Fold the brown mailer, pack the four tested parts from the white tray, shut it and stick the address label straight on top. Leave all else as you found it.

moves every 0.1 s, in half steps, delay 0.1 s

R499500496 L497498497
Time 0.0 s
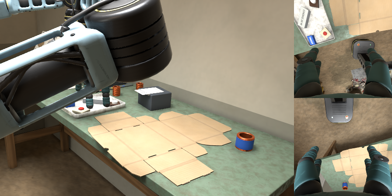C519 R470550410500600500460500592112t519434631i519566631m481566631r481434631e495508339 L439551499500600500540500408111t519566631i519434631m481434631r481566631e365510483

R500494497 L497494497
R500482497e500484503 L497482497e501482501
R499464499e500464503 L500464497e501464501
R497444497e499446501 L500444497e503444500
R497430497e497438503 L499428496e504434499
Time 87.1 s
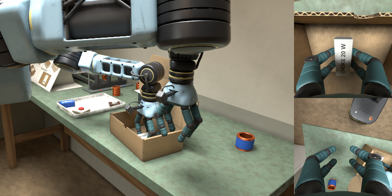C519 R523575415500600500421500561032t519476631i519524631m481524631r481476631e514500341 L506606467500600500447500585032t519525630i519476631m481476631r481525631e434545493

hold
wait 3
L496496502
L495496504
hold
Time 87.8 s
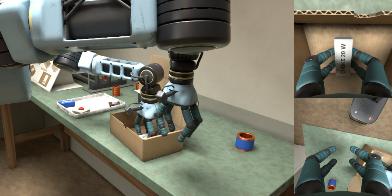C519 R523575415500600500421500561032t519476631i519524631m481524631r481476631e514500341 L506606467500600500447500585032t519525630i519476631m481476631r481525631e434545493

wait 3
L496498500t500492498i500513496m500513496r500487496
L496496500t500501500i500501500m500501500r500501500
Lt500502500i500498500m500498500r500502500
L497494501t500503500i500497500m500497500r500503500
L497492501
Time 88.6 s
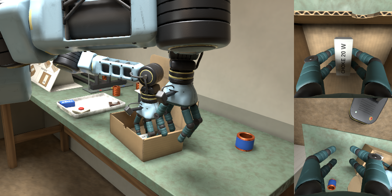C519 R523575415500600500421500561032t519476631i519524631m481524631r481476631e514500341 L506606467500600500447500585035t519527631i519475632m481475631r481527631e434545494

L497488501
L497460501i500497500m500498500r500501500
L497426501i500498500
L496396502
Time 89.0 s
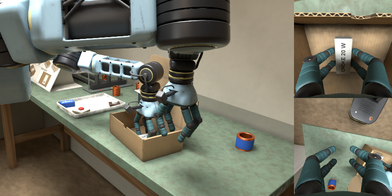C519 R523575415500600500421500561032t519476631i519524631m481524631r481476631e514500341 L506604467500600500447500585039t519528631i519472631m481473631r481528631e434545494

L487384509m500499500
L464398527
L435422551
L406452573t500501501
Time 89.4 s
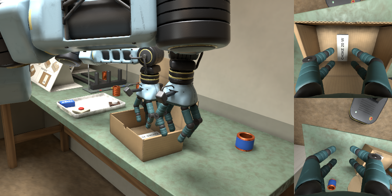C519 R523575414500600500421500561032t519476631i519524631m481524631r481476631e514500341 L505589468501600500447500585041t519528631i519471631m481471631r481529631e434540498

L389476589
L381490595
L377498597
L377502597
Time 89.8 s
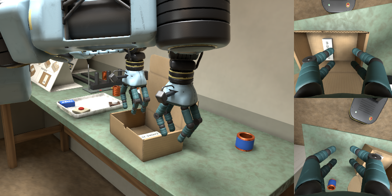C519 R523575415500600500421500561032t519476631i519524631m481524631r481476631e514500341 L491583480501600500447501585042t519529631i519471631m481471631r481529631e421540511

L378506598
L380508599
L381512602
L382512603
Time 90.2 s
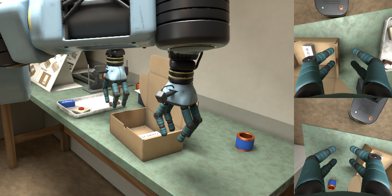C519 R523575415500600500421500561032t519476631i519524631m481524631r481476631e514500341 L473583495501600500447501585042t519529632i519471631m481471631r481529631e401539521

L384512604
L385512602
L385512602
L385512602
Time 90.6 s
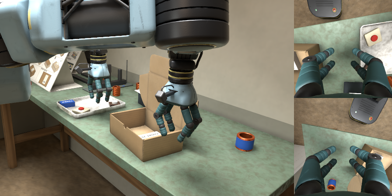C519 R523575415500600500421500561032t519476631i519524631m481524631r481476631e514500341 L456585510501600500447501585042t519529632i519471631m481471631r481529631e380532525

L385512602
L385512602
L385512602
L386512601
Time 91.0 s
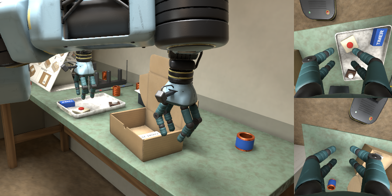C519 R523575415500600500421500561032t519476631i519524631m481524631r481476631e514500341 L439588526501600499447501585042t519529632i519471631m481471631r481529631e363521524

L391516597
L411530581
L434544560
L460540534
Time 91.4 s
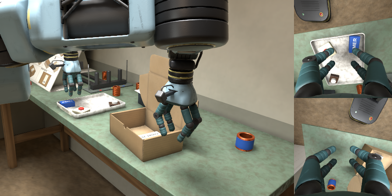C519 R523575415500600500421500561032t519476631i519524631m481524631r481476631e514500341 L423590541501600499447501585042t519529632i519471631m481471631r481529631e353510521

hold
hold
hold
hold
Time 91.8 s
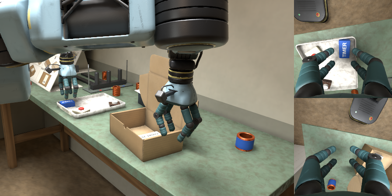C519 R523575415500600500421500561032t519476631i519524631m481524631r481476631e514500341 L418595545500600500447501585042t519529632i519471631m481471631r481529631e352509520

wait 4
L502498497
hold
hold
hold
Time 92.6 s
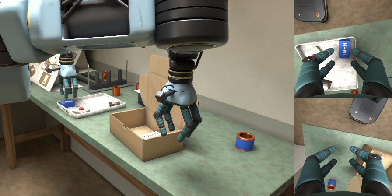C519 R523575415500600500421500561032t519476631i519524631m481524631r481476631e514500341 L418596545500600500447500585042t519529632i519471631m481471631r481529631e352510520

L499500497
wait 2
L501506487493500496500t500501500i500498500m500498500r500502500
L502514478486498491500
L503520473483498489500
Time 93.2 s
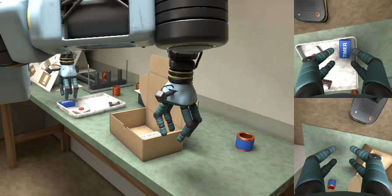C519 R523575415500600500421500561032t519476631i519524631m481524631r481476631e514500341 L418596545501600499447501585042t519529632i519471631m481471631r481529631e352510520

L503522476483498489500
L502522482
L500520488493500496500
L505514492
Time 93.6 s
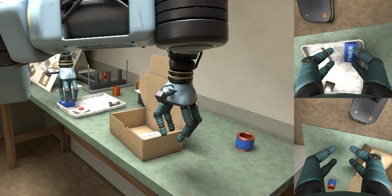C519 R523575415500600500421500561032t519476631i519524631m481524631r481476631e514500341 L419599541506599491446511584044t519530631i519470631m481470631r481530631e352510520

L510508492
L514506490t500501500
L516506489
L516504489
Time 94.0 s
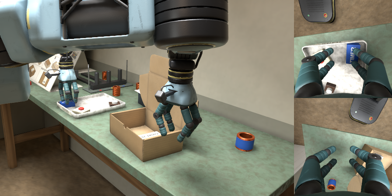C519 R523575415500600500421500561032t519476631i519524631m481524631r481476631e514500341 L420600540506599490446511584044t519530631i519470631m481470631r481531631e353511521

L516502489
L511494493500500500500
L504484500503500502500
L496478517513500506500
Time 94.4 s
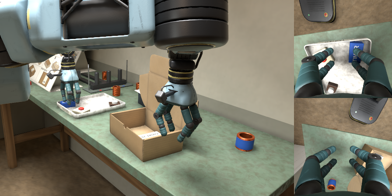C519 R523575415500600500421500561032t519476631i519524631m481524631r481476631e514500341 L422600539506599490446511584045t519531631i519470631m481470631r481531631e354513521

L490476531520500510500
L491482530520500510500
hold
hold
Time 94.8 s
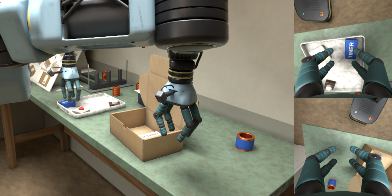C519 R523575415500600500421500561032t519476631i519524631m481524631r481476631e514500341 L422597542502600498446503584045t519531631i519470631m481470631r481531631e354512521

hold
L498498499
hold
hold
hold
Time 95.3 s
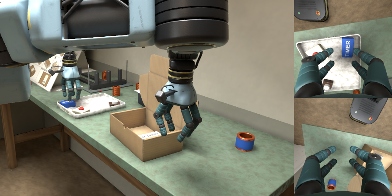C519 R523575415500600500421500561032t519476631i519524631m481524631r481476631e514500341 L421597544500600500446500584045t519531631i519470631m481470631r481531631e354512521

L497500498
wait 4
L487506501500502500500t500498500i500504500m500503500r500497500
L481514504500504500500t500492499i500512498m500511498r500489498
L478526505t500497499i500504499m500504499r500496499
L485534502t500491498i500513497m500513497r500487497
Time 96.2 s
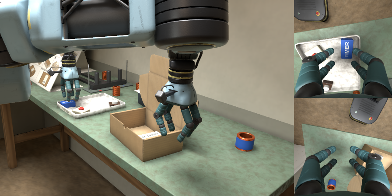C519 R523575415500600500421500561032t519476631i519524631m481524631r481476631e514500341 L420598544500600500447500585039t519529631i519473631m481473631r481528631e354512521

L493540500t500500501i500497501m500498501r500502501
L496542500t500501501
L498532499
Lt500502500r500508503
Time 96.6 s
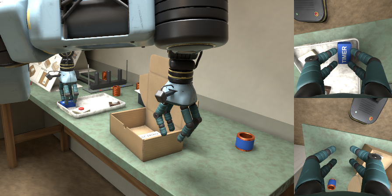C519 R523575415500600500421500561032t519476631i519524631m481524631r481476631e514500341 L418602545501600501447500585032t519525631i519477631m481477630r481520629e354513521

Lr500510504
Lr500511505
Lr500512506
Lr500513507
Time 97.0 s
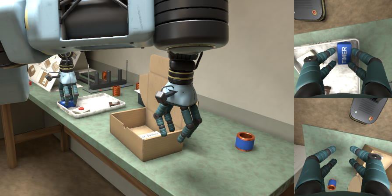C519 R523575414500600500421500561032t519476631i519524631m481524631r481476631e514500342 L418603545501600503447498585037t519527631i519474631m481474631r481520627e354513521

Lt500495500i500506500m500505500r500506506
Lr500502504
Lt500501500m500505500
Lt500502500i500506500m500505500r500502503
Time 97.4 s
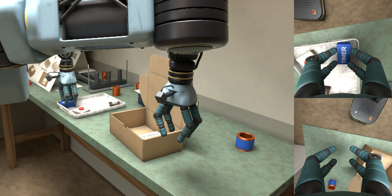C519 R523575414500600500421500561032t519476631i519524631m481524631r481476631e514500342 L418603545501600504447497585031t519525631i519478632m481478631r481519628e354513521

Li500501500m500501500
hold
Lt500496499i500507498m500506498r500502503
Lt500489497i500517494m500515495r500493500
Lt500484495i500525489m500524490r500484496
Lt500484495i500526489m500524490r500482496
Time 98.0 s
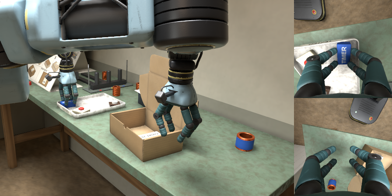C519 R523575414500600500421500561032t519476631i519524631m481524631r481476631e514500341 L418603545501600504447498585029t519525631i519480631m481480631r481519627e354513521

L499520497
L499504497
L499482497t500489497i500520492m500518493r500487498
L504448493t500494499i500512496m500508498r500493500
L514418485i500508497m500507497r500492498
